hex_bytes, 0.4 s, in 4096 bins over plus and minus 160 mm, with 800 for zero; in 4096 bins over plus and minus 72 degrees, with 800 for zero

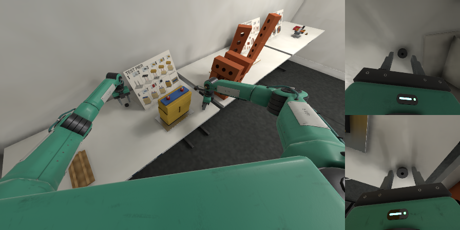R 247 677 591, 1 100 0, 27 0 96, 52. L -360 647 602, 0 100 0, 87 1 49, 50. Base. Camera 691, 0 80 59, 100 0 0

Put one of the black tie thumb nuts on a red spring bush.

7FD802806800800800C998008008008008008008B7800800800
